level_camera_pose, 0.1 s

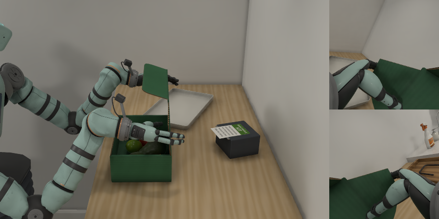R 17 570 1051, 79 26 56, 58 0 -82, 81, tips 13 -10 103, 18 91 103, 4 90 105. L 14 570 1389, 80 26 -54, -56 0 -83, 81, tips 13 11 103, 18 -91 104, 3 -90 105. Base. Camera 1627, 0 43 90, 100 0 0
R504642513579526556558500418081t500500500i500500500m500500500 L504643597580526446444500417081t500500500i500500500m500500500 B500500500

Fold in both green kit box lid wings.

R501643514579526556558500418081i500498501 L501643596580526446444500417081t500500501i500502501
